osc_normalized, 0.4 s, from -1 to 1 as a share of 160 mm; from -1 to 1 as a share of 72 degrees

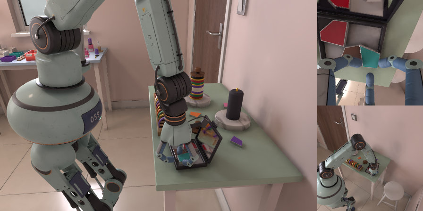R 415 -132 24, 7 5 -100, -1 -100 -5, 33, tips 0 -27 133, 23 14 133, -18 10 131. Base. Camera 480 -665 494, -20 86 -46, 98 22 -2

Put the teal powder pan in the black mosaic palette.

[-0.012, 0.015, -0.040, 0.000, -0.006, -0.014, 0.74, 0.000, 0.000, 0.000, 0.000, 0.000, 0.000, 0.000, 0.000, 0.000, 0.000, 0.000, 0.000]
